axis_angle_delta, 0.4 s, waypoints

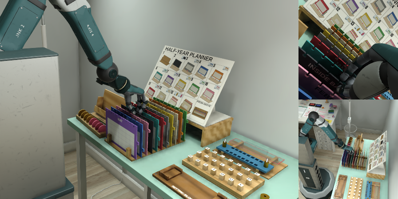R 74 -519 153, 0 -16 -99, 0 -99 16, 8, tips 15 35 124, 21 59 125, 4 59 125. Base. Camera -791 154 603, 71 -61 -34, -64 -77 5

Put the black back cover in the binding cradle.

position: 0.0 0.0 -0.8; rotation: -0.96 -0.22 0.19 0.2; gripper: 0.8; thumb: -0.1 0.0 0.0; index: 0.0 -0.1 0.1; middle: 0.0 0.0 0.0
base: 0.0 0.0 0.0
